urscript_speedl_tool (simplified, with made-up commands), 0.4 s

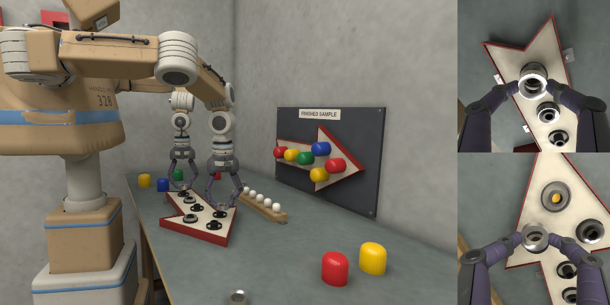R -16 278 786, 0 100 0, -99 0 -14, 29, tips 0 -22 145, 0 23 146. L -170 287 1016, 0 100 0, 99 0 12, 29, tips 0 22 146, 0 -24 146. Base. Camera 351, 0 16 99, 100 0 0

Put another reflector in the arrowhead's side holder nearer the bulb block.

right: speedl(in_tool([-0.065, 0.010, 0.018, 0.00, 0.00, 0.00]), a=5)
right: rq_move(226)
right: set_thumb([0.000, 0.000, 0.000])
right: set_index([0.000, 0.000, 0.000])
left: speedl(in_tool([0.001, 0.000, 0.000, 0.00, 0.00, 0.00]), a=5)
left: rq_move(227)
left: set_thumb([0.000, 0.000, 0.000])
left: set_index([0.000, 0.000, 0.000])
set_base([0.000, 0.000, 0.000])
